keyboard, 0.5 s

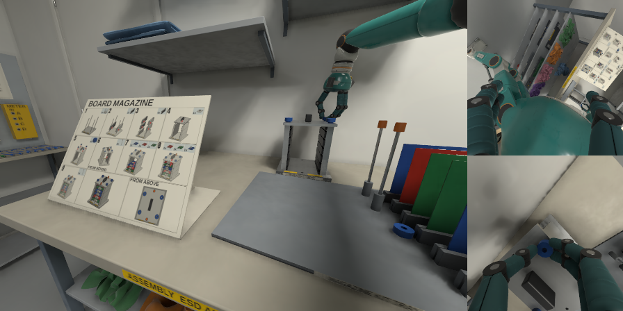R 363 19 623, -5 98 17, 44 18 -88, 17, tips 0 -20 146, 12 14 146, -12 14 146. L -242 146 -363, 21 58 79, -25 -75 62, 126, tips 0 75 145, 12 -74 147, -12 -74 147. Base. Head -46 16. Camera 231, 0 28 96, 100 0 0

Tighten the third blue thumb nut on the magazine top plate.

R> r2 s1 i2 q30 l5 z11 thumb 0 -13 2 index 0 10 2 middle 0 10 1
